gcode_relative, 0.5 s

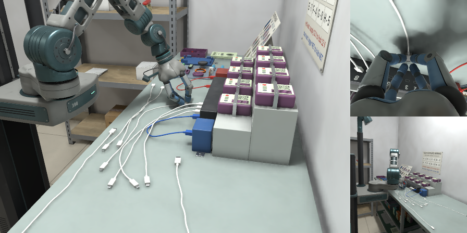R 470 255 828, 43 4 -90, 36 91 21, 17, tips 0 -20 157, 18 0 157, 0 16 157, -15 0 157. Base. Camera 743 -795 1276, -26 86 -44, 96 28 -1

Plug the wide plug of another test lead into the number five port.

G91 G1 X-0.6 Y0.1 Z-0.2 A-0.9 B-0.4 C0.0 S22.9
M100 (thumb) 0.0 3.8 0.2
M100 (index) -2.7 0.0 -0.1
M100 (middle) 0.0 -3.4 0.0
M100 (ring) 3.4 0.0 -0.1
